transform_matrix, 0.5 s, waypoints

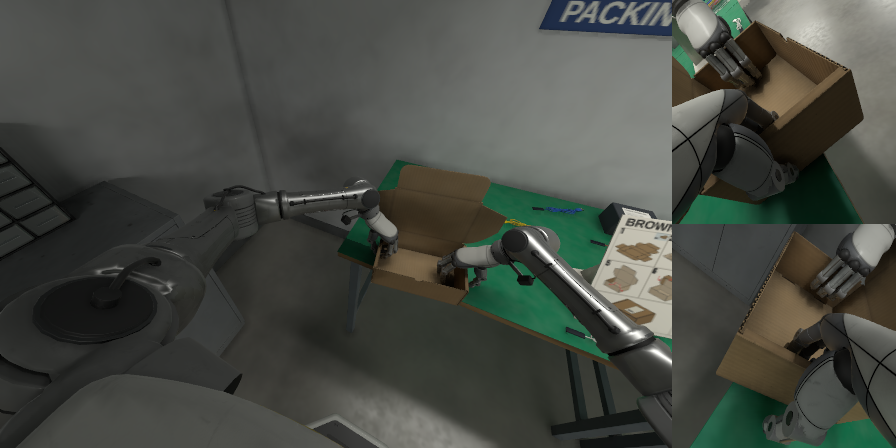R 654 -113 828, 0 -6 -100, -2 100 -6, 63, tips 13 15 133, 26 92 135, 6 96 135, -12 89 132. L 647 140 832, -1 5 -100, -1 100 5, 4, tips 17 -43 133, 27 -64 132, 7 -62 129, -12 -58 126. Base. Head 27 45. Camera 130 37 1471, 63 32 -71, 45 -89 0
right matrix: -1.000 -0.022 0.002 0.654 -0.022 0.998 -0.056 -0.113 -0.001 -0.056 -0.998 0.828; gripper: 0.063; thumb: 0.013 0.015 0.133; index: 0.026 0.092 0.135; middle: 0.006 0.096 0.135; ring: -0.012 0.089 0.132
left matrix: -1.000 -0.008 -0.007 0.647 -0.009 0.998 0.055 0.140 0.006 0.055 -0.998 0.832; gripper: 0.004; thumb: 0.017 -0.043 0.133; index: 0.027 -0.064 0.132; middle: 0.007 -0.062 0.129; ring: -0.012 -0.058 0.126
base: 0.000 0.000 0.000
head: 0.469 0.781

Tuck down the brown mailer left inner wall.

right matrix: -1.000 -0.022 0.003 0.654 -0.022 0.998 -0.056 -0.111 -0.001 -0.056 -0.998 0.828; gripper: 0.057; thumb: 0.013 0.015 0.134; index: 0.025 0.086 0.135; middle: 0.006 0.091 0.135; ring: -0.012 0.086 0.131
left matrix: -1.000 -0.009 -0.005 0.647 -0.009 0.999 0.053 0.140 0.004 0.054 -0.999 0.832; gripper: 0.000; thumb: 0.023 -0.072 0.119; index: 0.024 -0.053 0.127; middle: 0.006 -0.051 0.122; ring: -0.012 -0.052 0.123
